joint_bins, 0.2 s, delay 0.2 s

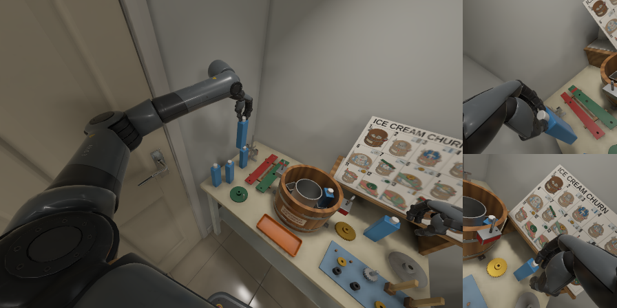R joints 4 97 -23 119 60 -40 46, 537 -410 264, 0 0 -100, 100 -1 0, 26, tips 17 25 124, 25 68 124, 6 68 124, -13 40 67. L joints 68 61 -52 87 75 -64 18, 715 227 400, 1 -1 -100, -93 36 -1, 12, tips 16 -31 123, 25 -62 125, 6 -57 124, -13 -42 57. Torso joints 719. Base. Camera 127 33 741, 68 29 -67, 39 -92 0

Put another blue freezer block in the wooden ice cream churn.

129 127 127 127 128 127 127 71 128 128 128 128 128 128 128 128 128 128 128 128 129 124 124 156 106 113 176 0 128 128 128 128 128 128 128 128 128 128 128 128 128 128 128 128
